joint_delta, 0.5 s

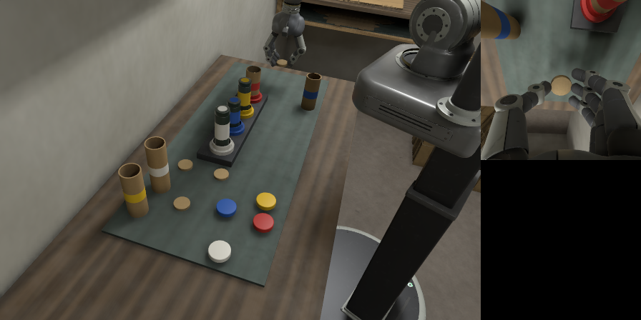R joints 10 44 -11 105 6 37 -65, 572 -170 126, 2 0 -100, 91 42 2, 37, tips 0 -30 175, 30 28 177, 0 30 178, -30 28 177. Torso joints 913. Base. Camera -108 875 720, 47 -58 -67, -75 -67 5

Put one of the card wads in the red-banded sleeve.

R363407471555482543603485t500503499i500500500m500497500r500500500 B500500500
